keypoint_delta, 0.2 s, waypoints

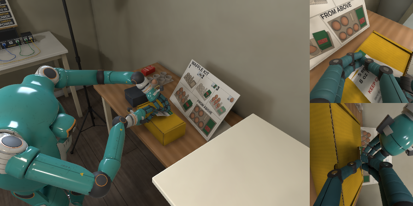R -8 789 906, 67 30 68, 26 -95 17, 0, tips 0 -8 145, 12 5 146, -12 6 146. L 61 799 943, 66 71 -25, -36 0 -93, 0, tips 0 4 145, 12 -6 146, -12 -4 146. Base. Camera 916, 0 62 78, 100 0 0

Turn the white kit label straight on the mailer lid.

R500500500499505499501496501t500506497i500494497m500494497 L500505499500500500500500500t500498499i500500499m500502499 B500500500
